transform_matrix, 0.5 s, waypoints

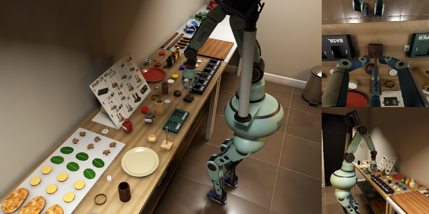R 313 103 97, -1 0 -100, 35 94 0, 23, tips 0 -23 147, 16 9 147, -16 9 147. Base. Camera -424 1334 1088, 48 -61 -63, -79 -61 -1
matrix: -0.938 0.347 -0.007 0.313 0.347 0.938 0.001 0.103 0.007 -0.002 -1.000 0.097; gripper: 0.023; thumb: 0.000 -0.023 0.147; index: 0.016 0.009 0.147; middle: -0.016 0.009 0.147
base: 0.000 0.000 0.000

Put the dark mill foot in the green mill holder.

matrix: -0.938 0.347 -0.003 0.313 0.347 0.938 0.002 0.103 0.003 0.001 -1.000 0.064; gripper: 0.004; thumb: 0.000 -0.013 0.147; index: 0.006 0.003 0.147; middle: -0.006 0.003 0.147
